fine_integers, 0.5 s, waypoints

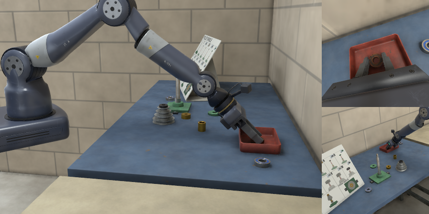R 586 -526 22, 50 -51 -70, -70 -71 1, 39. Base. Camera -176 -1168 382, 53 81 -27, 84 -55 -1
58558,-52640,2167,24507,-9961,10210,3853,0,0,0

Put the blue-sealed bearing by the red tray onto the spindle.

58443,-52666,2570,24518,-10011,10297,5352,-11,-16,0
